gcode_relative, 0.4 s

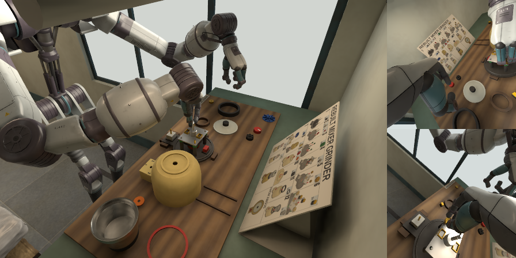R 666 85 126, 0 0 -100, -23 97 0, 4, tips 21 45 153, 33 70 155, 9 70 154. L 741 304 195, -1 0 -100, -87 50 1, 13, tips 24 -35 133, 26 -82 136, 9 -55 92. Base. Camera 1026 -508 629, -40 67 -62, 87 50 -2

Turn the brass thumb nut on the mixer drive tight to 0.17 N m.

T1 G91 G1 X-1.8 Y0.9 Z-2.4 A-0.3 B-0.3 C-36.3 S5.3
T2 G91 G1 X0.0 Y0.0 Z0.0 A0.0 B0.0 C0.0 S13.6
